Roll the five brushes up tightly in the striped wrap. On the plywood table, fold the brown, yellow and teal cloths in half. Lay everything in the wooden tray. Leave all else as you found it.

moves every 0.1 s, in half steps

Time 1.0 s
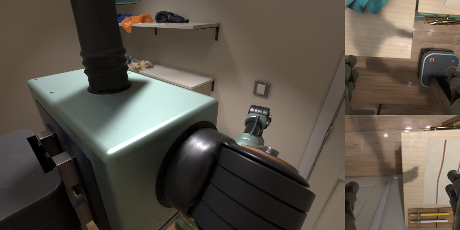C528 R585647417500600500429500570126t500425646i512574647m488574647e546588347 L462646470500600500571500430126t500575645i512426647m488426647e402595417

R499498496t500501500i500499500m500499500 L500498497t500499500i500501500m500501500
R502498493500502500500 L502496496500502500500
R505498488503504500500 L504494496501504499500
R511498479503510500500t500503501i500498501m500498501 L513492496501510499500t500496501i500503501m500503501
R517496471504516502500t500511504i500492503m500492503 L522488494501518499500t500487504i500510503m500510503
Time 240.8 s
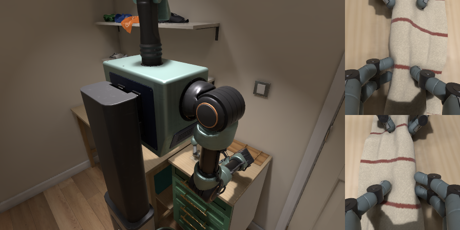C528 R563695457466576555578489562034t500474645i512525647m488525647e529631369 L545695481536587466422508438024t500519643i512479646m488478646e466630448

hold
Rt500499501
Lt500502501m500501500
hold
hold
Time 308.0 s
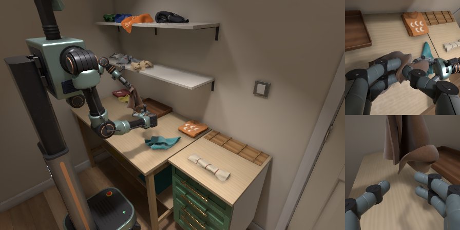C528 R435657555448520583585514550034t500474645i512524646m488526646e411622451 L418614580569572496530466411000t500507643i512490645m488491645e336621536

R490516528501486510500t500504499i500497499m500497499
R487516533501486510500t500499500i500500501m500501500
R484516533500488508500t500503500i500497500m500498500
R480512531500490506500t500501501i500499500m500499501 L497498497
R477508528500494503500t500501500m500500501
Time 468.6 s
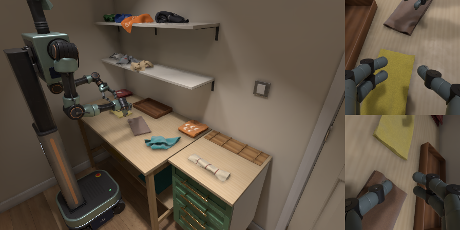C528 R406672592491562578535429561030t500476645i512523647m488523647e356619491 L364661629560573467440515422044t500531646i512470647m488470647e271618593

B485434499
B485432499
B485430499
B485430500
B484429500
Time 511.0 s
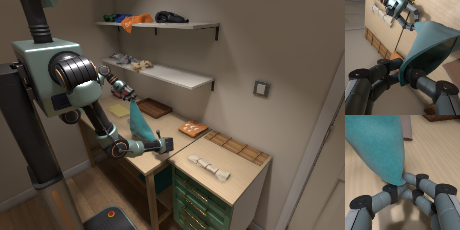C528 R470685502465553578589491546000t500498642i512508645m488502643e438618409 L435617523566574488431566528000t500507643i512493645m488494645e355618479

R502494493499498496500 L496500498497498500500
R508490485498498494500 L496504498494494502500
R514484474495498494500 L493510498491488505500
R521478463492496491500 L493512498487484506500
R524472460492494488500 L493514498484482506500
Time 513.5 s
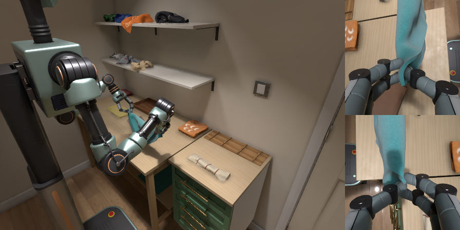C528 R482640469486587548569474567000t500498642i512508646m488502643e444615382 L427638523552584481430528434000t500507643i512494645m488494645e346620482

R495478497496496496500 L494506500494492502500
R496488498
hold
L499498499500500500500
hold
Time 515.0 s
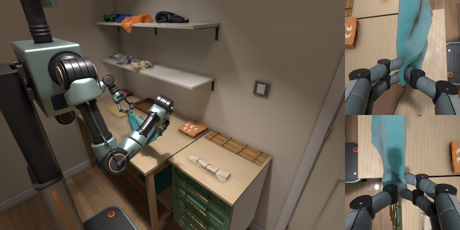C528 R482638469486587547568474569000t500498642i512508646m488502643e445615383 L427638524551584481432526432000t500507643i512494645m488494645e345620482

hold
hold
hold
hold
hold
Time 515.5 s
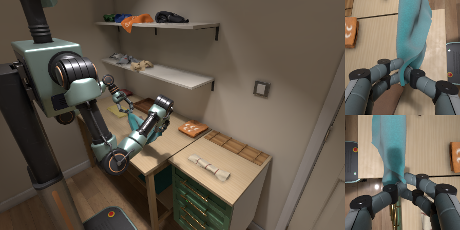C528 R482638469486587547568474569000t500498642i512508646m488502643e445615383 L427638524551584481432526432000t500507643i512494645m488494645e345620482

hold
hold
hold
R499498501
R501498504500498497500 L497498497497498500500
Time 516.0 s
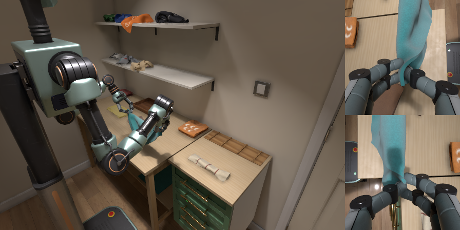C528 R482638469486587547568474569000t500498642i512508646m488502643e445615383 L427638523551584481432526431000t500507643i512494645m488494645e345620482

R505498509502494496500 L498498494496496501500
R508498515503492495500 L498498494496494501500
R510498520503490492500 L496498493494494502500
R511498525502488490500 L496500490493492501500
R513498526503486489500 L496500490493490501500
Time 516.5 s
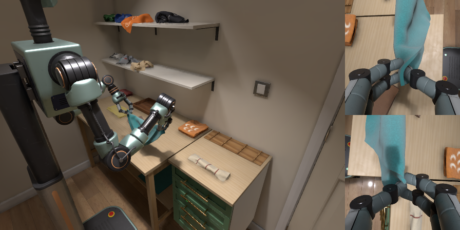C528 R485638475488587547559468574000t500498642i512508646m488502643e444617390 L427639521552583479436521426000t500507643i512494645m488494645e345620481

R514498525503486489500 L495500491491492502500
R514498525503486489500 L495498491491492502500
R515500526503488489500 L496498490493490501500
R514500528505488490500 L496500490493490501500
R513500526505486490500i500481491 L496502490491492502500
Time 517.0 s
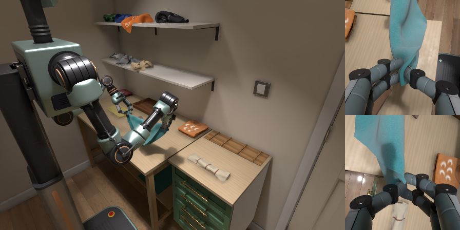C528 R490639482490587549546460579000t500498642i512508646m488502643e445617398 L426639519552583478443514419000t500507643i512494645m488494645e345619479

R514500525503486489500 L498500491491492502500
R514500525503486489500 L496500493493492501500
R513500526503486489500 L496502493493492501500
R513500526503488489500m500488494 L496502493491492502500
R515502526505488488500 L496502490491492502500
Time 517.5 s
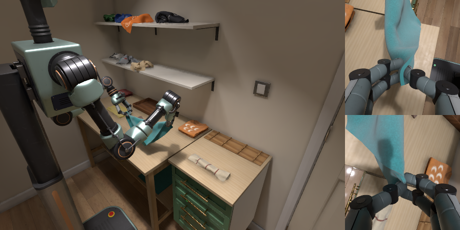C528 R494639489492586551531454583000t500498642i512508646m488502643e446617406 L426640517552582475449507414000t500507643i512494645m488494645e344619478

R514504528506486489500 L495504491491490502500
R514504528505486490500 L496504493492490500500
R517504528503486489500 L498506494492492500500
R515508529503486489500 L498510494490492501500
R512512532505488490500 L498514494487492501500
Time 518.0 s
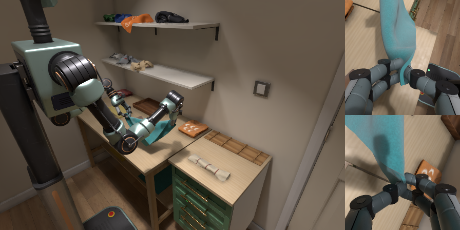C528 R499642498493584553515448584000t500498642i512508646m488502643e447615413 L426642515553580472456498410000t500507643i512494645m488494645e341619477

R511520528502492493500 L496522496489496499500
R510528523500494494500 L496528498490498498500
R503534516 L497534503493498498500
R501536507501500499500 L498538504495500497500
R499532501 L500534503
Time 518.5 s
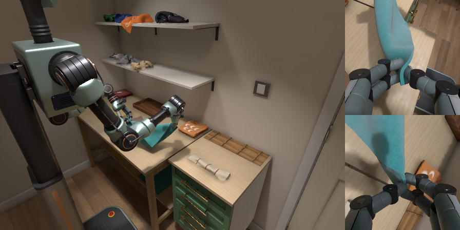C528 R501651503494584554510447584000t500498642i512508646m488502643e447614417 L425651516555577467457492410000t500507643i512494645m488494645e337619481

R499526499 L499526501500500497500
R499518499 L499516501
R499508499 L497510500
R499502499
R499500499 L499500499
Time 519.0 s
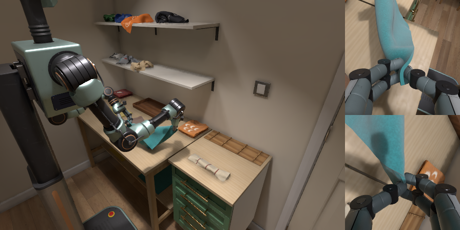C528 R501655503494584554510447584000t500498642i512508646m488502643e447615417 L425655516556576467457493410000t500507643i512494645m488494645e335619481

hold
hold
hold
hold
hold
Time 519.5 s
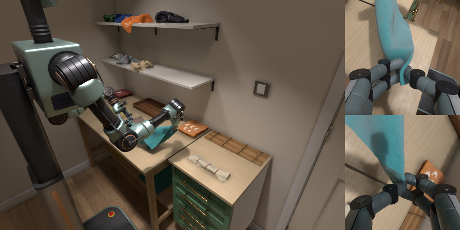C528 R501655503494584554510447584000t500498642i512508646m488502643e447615417 L426655516556576467457493410000t500507643i512494645m488494645e335619481

hold
hold
hold
hold
hold
hold
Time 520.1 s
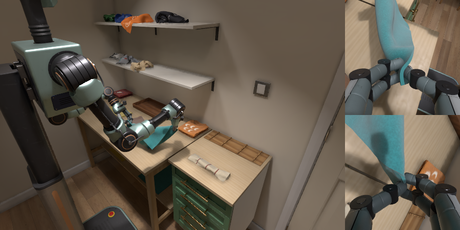C528 R501655503494584554510447584000t500498642i512508646m488502643e447615417 L426655516556576468457493410000t500507643i512494645m488494645e335619481

hold
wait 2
R498502494 L499502496499502499500
R496506490 L498506491497502500500
R495512483 L494514484497500500500
R496518477 L493520477494500500500
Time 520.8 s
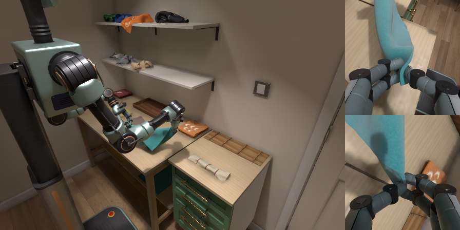C528 R500657500494584554510447584000t500498642i512508646m488502643e446615415 L425657514556575466457491410000t500507643i512494645m488494645e335619480

R494522476 L496522474493500498500
R493524474 L496522474493500498500
R493524474 L493524474494502500500
R496522474 L494524476494502500500
R494522476 L494524476494500500500
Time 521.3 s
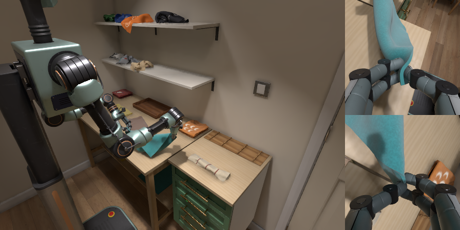C528 R499664494494584554510447584000t500498642i512508646m488502643e444617408 L424664507556573460456486411000t500507643i512494645m488494645e334619475

R494522476 L493522477494500500500
R494516481 L495516483
R498508489 L498508489497500500500
L498502494
R497500497
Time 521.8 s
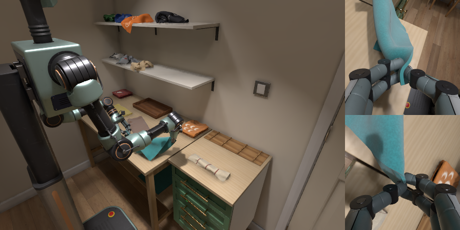C528 R499667491494584554510447584000t500498642i512508646m488502643e444617405 L423667504556571458456484412000t500507643i512494645m488494645e334618473

hold
hold
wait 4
R500498500
R501500504 L498500504
R501502510 L501502510501500499500
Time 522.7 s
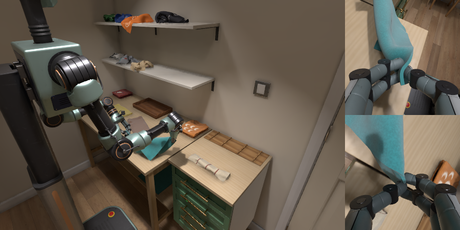C528 R499667491494584554510447584000t500498642i512508646m488502643e444617405 L423667505556572458456484412000t500507643i512494645m488494645e334619473

R502504520 L502506520504500499500
R504508529 L504510529506500500500
R504512531 L504512531507500502500
R503514530 L503514530507498502500
R503514527 L504514529507498502500
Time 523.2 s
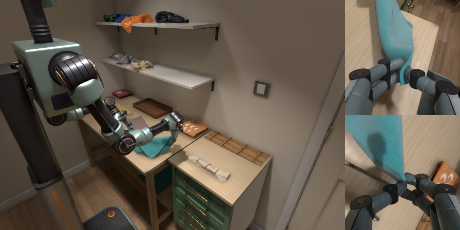C528 R500671499494584554510447584000t500498642i512508646m488502643e445616412 L425671513556574463456488411000t500507643i512494645m488494645e335619479

R503516527 L504518526507498502500
R504520526 L503520524507498502500
R504522526 L503522524507498502500
R502524523 L504524523507500502500
R502522520 L502522520507500502500
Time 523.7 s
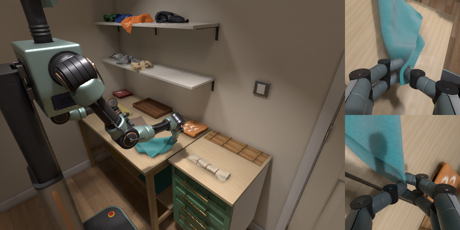C528 R501677506494584554510447584000t500498642i512508646m488502643e447614420 L426677520555577468457493410000t500507643i512494645m488494645e337620484

R501516513 L501516513504498502500
R500510506 L500510506
L499504501
R500498500
hold
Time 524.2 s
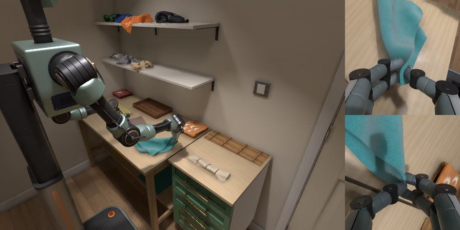C528 R501680508494584554510447584000t500498642i512508646m488502643e449612422 L426680521555578469458494410000t500506643i512494645m488494645e338620485

L500498500
hold
hold
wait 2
R499500499501498501500
R499500499504498504500 L499500499
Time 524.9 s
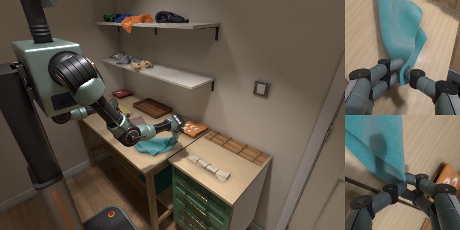C528 R501680508493584555510446584000t500498642i512508646m488502643e449612423 L426680521555578469458494410000t500506643i512494645m488494645e338620485

R500502497508496506500
R500506494512494508500 L499502499499502499500
R502506496515492511500 L499502499
R500504497515492511500 L499502499499500499500
R501504499514492509500 L499502499
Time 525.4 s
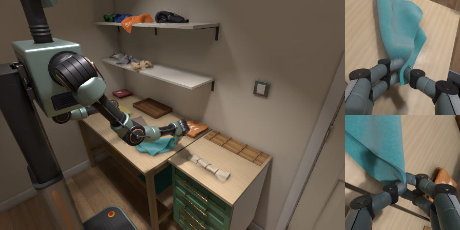C528 R502681508483576563510438578000t500498642i512508646m488502643e454611421 L426681521555577468457493410000t500507643i512494645m488494645e338620486

R499508499515492511500 L497504500499500499500
R499506499515492511500 L497504500497500497500
R500506497512492511500 L499502499
R500504497512492511500 L499502499499502499500
R500504497514494509500 L499502499
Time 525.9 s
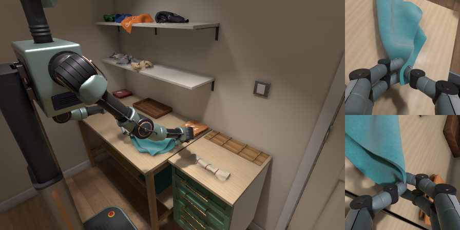C528 R502684508470565570512429570000t500498642i512508646m488502643e463605425 L426682521556575466456492410000t500507643i512494645m488494645e338620487

R500504497511496506500 L497502500499500499500
R499500499507496505500
hold
L499498499
hold
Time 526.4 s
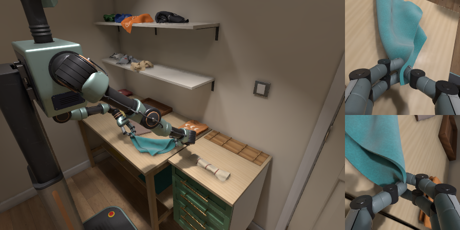C528 R502684508467560573512427567000t500498642i512508646m488502643e471596431 L426682521557575466457492410000t500507643i512494645m488494645e337620487

hold
hold
hold
R496496498
R495496497
hold
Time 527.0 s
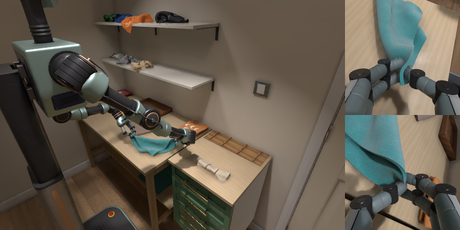C528 R502684508467561572512427567000t500498642i512508646m488502643e470598430 L426682521557575466457492410000t500507643i512494645m488494645e337620487

hold
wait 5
Rt500516490i500482491m500489494
Rt500509495i500488495m500495498
R497494497t500497501i500498499m500504502
Rt500490503i500503500m500509503
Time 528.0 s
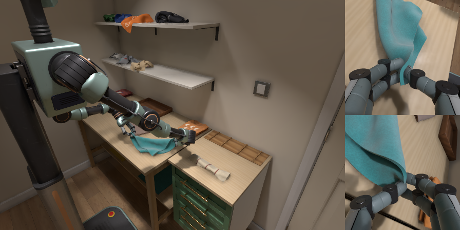C528 R502684508467561572512427567000t500497642i512508646m488503644e469599429 L426682521557575466457492410000t500507643i512494645m488494645e337620487

Rt500489504i500504501m500508503
R497498497t500489504i500504501
Rt500492502i500505501m500506501
R499496499t500496500i500503500
R499494496t500497500i500504500m500506500
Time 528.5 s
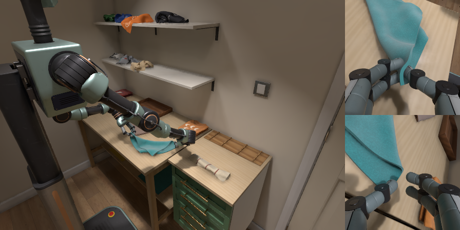C528 R502684508467561572512427567012t500484646i512514647m488513647e470599429 L426682521557575466457492410000t500507643i512494645m488494645e337620487

R500492492i500503500
R499490484497502500500t500496500i500505500m500505500
R503486476494506500500i500504500m500504500
R502486463492508500500t500496500i500504500m500504500
R498482456490512501500t500496500i500505500m500505500
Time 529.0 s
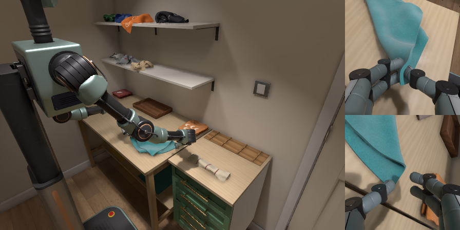C528 R503682502470564571515430570022t500480646i512519647m488519647e463607420 L426682521557575466457492410000t500507643i512494645m488494645e337620487

R490482455486514502500t500496500
R475486460484518503500i500503500m500503500
R462490469487520504500t500497500i500502500m500502500
R453494475488520505500
R450494477488520505500i500502500m500502500
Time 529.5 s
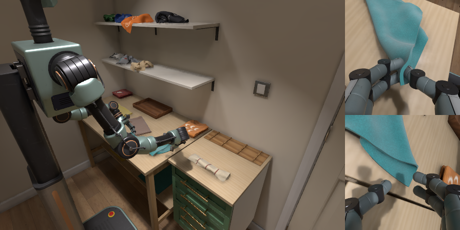C528 R496679493479572566529440575032t500475646i512523647m488524647e449616405 L426682521557575466457492410000t500507643i512494645m488494645e338620487

R447494480488522505500m500501500
R446494481490522506500
R442496480488522508500
R439498479488522508500
R437500481490522506500
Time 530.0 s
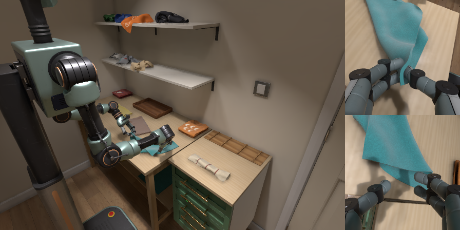C528 R481678487488578561548451573033t500474646i512525647m488525647e431619397 L426682521557575466457492410000t500507643i512494645m488494645e338620487

R439504482491520505500
R439510485493518504500
R440518487491516502500
R438524488493514501500
R445524493496512501500
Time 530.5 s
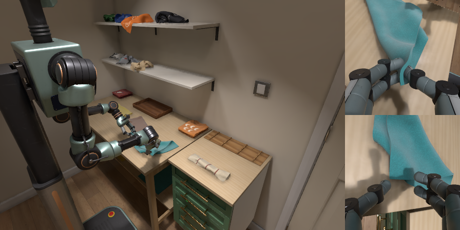C528 R465682483495583556561458567033t500474646i512525647m488525647e411619396 L426682521557575466457492410000t500507643i512494645m488494645e338620487

R461516495497510503500
R478508496499506501500
R489504497
hold
hold
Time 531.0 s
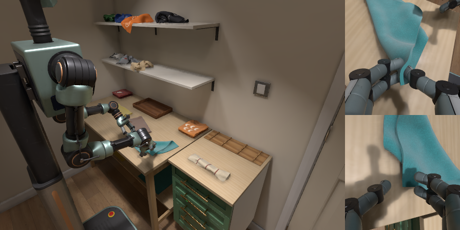C528 R459685482497583555565459565033t500474646i512525647m488525647e405617397 L426682521557575466457492410000t500507643i512494645m488494645e338620487

hold
hold
hold
R501500499
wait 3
R499502501
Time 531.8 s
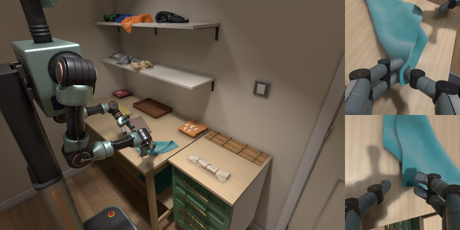C528 R460685482497583555564459565033t500474646i512525647m488525647e405617397 L426682521557575466457492410000t500507643i512494645m488494645e338620487

R498506504503500497500
R498510510506500495500
R496516514506500492500
R499518517508500491500
R505518517510500491500
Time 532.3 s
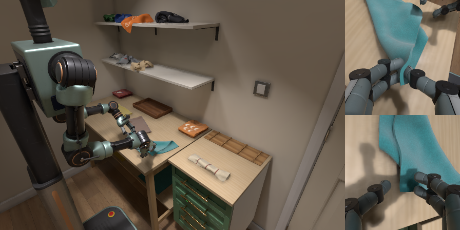C528 R460689486502581559562453563033t500474646i512525647m488525647e404617398 L426682521557575466457492410000t500507643i512494645m488494645e338620487

R506518516510500491500
R509518513510500491500
R510512515509500492500
R515508516505500493500
R517504517
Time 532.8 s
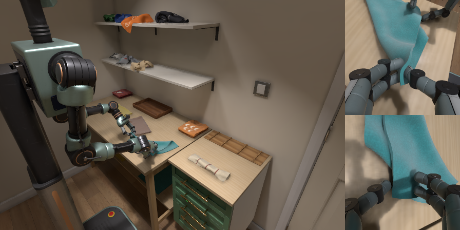C528 R463693491508575565558443559033t500474646i512525647m488525647e407618400 L426682521557575466457492410000t500507643i512494645m488494645e338620487

R517500517501500499500
R513498512
R507498507
R503498503
Rt500499500
